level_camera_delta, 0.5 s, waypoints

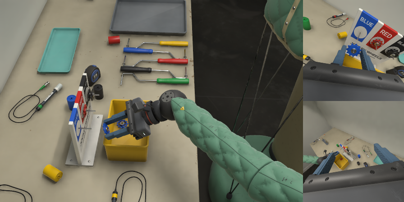R -80 394 1161, -62 40 -68, -73 3 68, 110. L -124 818 688, -90 43 -7, -16 -18 97, 40. Camera 1762, 0 71 70, 100 0 0

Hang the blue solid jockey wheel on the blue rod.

R500500500500500500500 L477499498478518548490
